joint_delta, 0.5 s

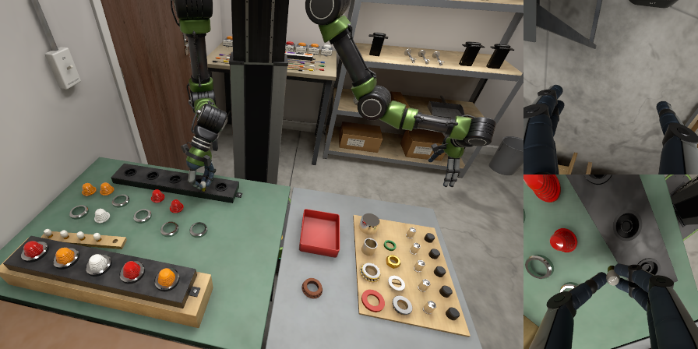R joints -15 -11 124 -31 -85 -134, 425 -188 87, 1 -1 -100, -80 60 -1, 9, tips 0 -13 145, 12 13 146, -12 13 146. L joints 61 33 62 -37 -112 -70, 294 725 58, 0 0 -100, -100 0 0, 126, tips 0 75 145, 12 -74 147, -12 -74 147. Torso joints 667. Camera 1165 -7 761, -76 2 -65, 1 100 3

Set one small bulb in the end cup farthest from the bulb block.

R364465512453453609491t500508497i500493497m500493497
